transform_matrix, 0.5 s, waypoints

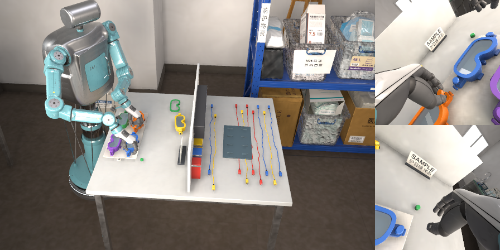R 553 -323 93, 0 0 -100, 100 2 0, 30, tips 15 24 125, 21 69 126, 4 70 125. L 425 -73 53, 0 -1 -100, -99 -15 0, 12, tips 15 -32 124, 21 -59 125, 4 -59 125. Base. Camera 1545 -1636 1483, -35 72 -60, 90 44 1
right matrix: -0.022 1.000 0.000 0.553 1.000 0.022 0.004 -0.323 0.004 0.000 -1.000 0.093; gripper: 0.030; thumb: 0.015 0.024 0.125; index: 0.021 0.069 0.126; middle: 0.004 0.070 0.125
left matrix: 0.148 -0.989 -0.003 0.425 -0.989 -0.148 -0.008 -0.073 0.008 0.004 -1.000 0.053; gripper: 0.012; thumb: 0.015 -0.032 0.124; index: 0.021 -0.059 0.125; middle: 0.004 -0.059 0.125
base: 0.000 0.000 0.000

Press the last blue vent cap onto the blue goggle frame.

right matrix: -0.027 1.000 -0.004 0.553 1.000 0.027 0.005 -0.323 0.005 -0.003 -1.000 0.093; middle: 0.004 0.069 0.125
left matrix: 0.134 -0.991 -0.008 0.421 -0.991 -0.134 -0.004 -0.072 0.002 0.009 -1.000 0.043; gripper: 0.000; thumb: 0.016 -0.039 0.122; index: 0.021 -0.055 0.124; middle: 0.004 -0.056 0.124
